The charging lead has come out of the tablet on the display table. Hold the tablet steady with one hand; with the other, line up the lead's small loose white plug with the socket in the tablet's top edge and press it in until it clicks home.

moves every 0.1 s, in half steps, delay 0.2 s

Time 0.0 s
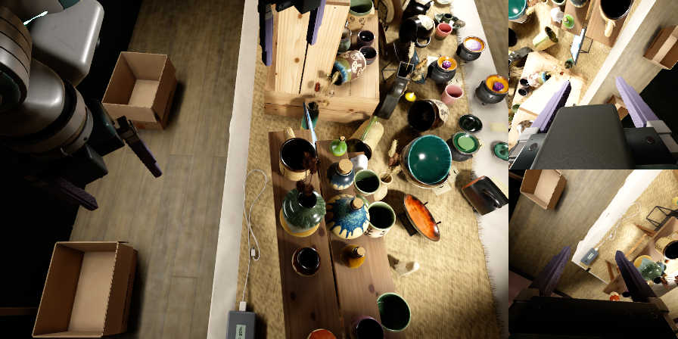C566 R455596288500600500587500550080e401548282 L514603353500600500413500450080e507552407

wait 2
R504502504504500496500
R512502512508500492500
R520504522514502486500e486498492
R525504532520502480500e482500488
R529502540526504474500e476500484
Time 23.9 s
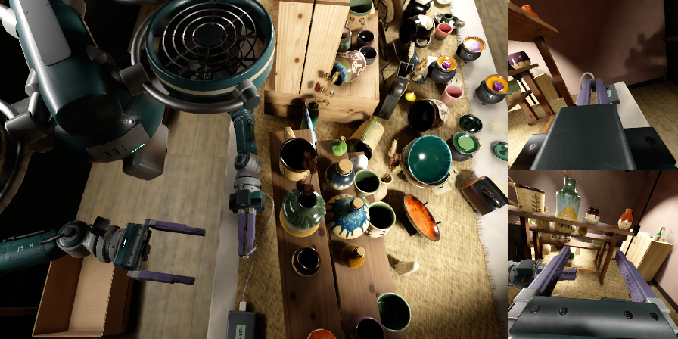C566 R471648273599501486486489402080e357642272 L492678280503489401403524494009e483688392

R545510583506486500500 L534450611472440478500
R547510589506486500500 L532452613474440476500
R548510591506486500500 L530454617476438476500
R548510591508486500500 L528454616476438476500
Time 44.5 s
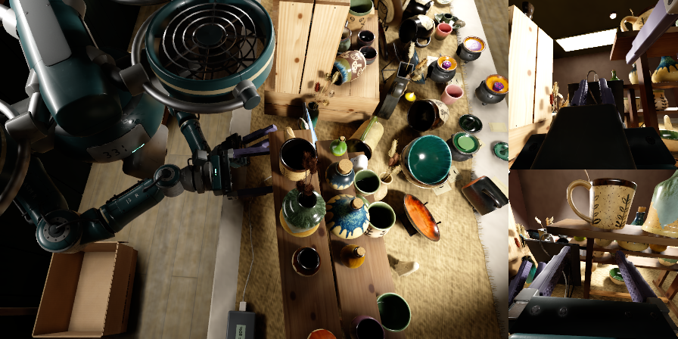C566 R510654319599502510510501401080e404649286 L510663348580440506506498400021e439694395

hold
hold
hold
hold
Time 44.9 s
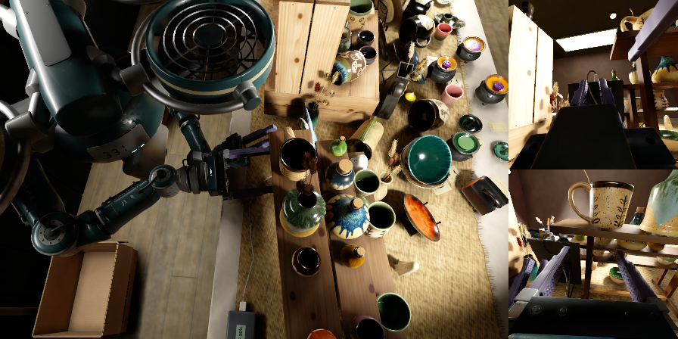C566 R509654319599502511511501401080e402649284 L510663348580440506506498400021e439694395

hold
hold
hold
hold
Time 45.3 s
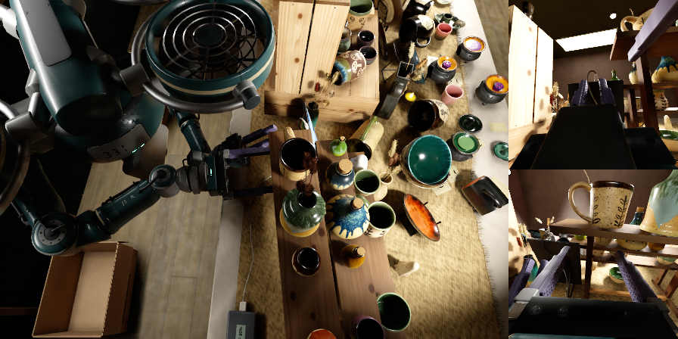C566 R509654319599502511511501401080e402649284 L510663348580440506506498400021e439694395

hold
hold
hold
hold
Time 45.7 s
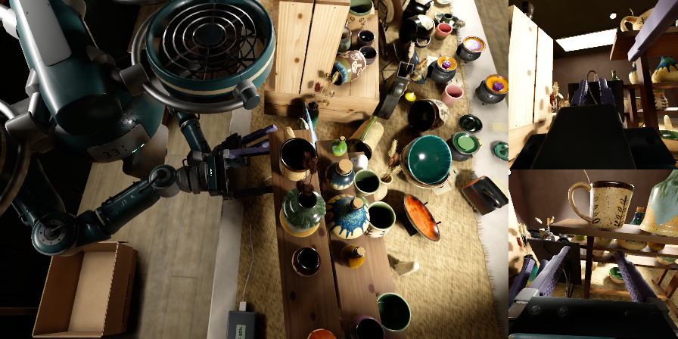C566 R509654319599502511511501401080e402649284 L510663348580440506506498400021e439694395

done
